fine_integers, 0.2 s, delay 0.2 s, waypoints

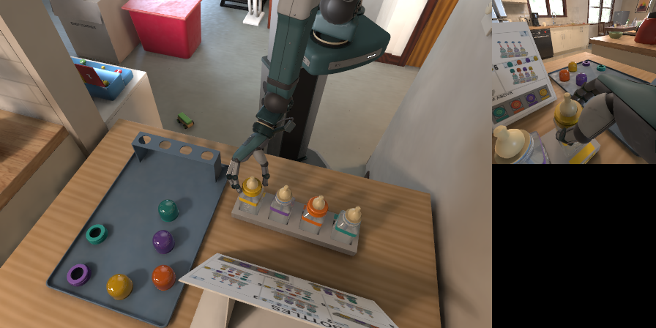R 382 -432 128, 66 -10 -74, -15 -99 0, 58, tips 14 11 124, 21 84 125, 3 83 125. Base. Camera 773 -640 812, -54 26 -80, 42 91 2
38233,-43152,12780,28751,-2163,11011,5778,1396,1075,12445,2130,8372,12539,341,8333,12535,0,0,0

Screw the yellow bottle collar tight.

38597,-43318,12980,31078,2923,5227,5839,1408,996,12442,2149,8406,12540,345,8359,12538,67,-2,-4
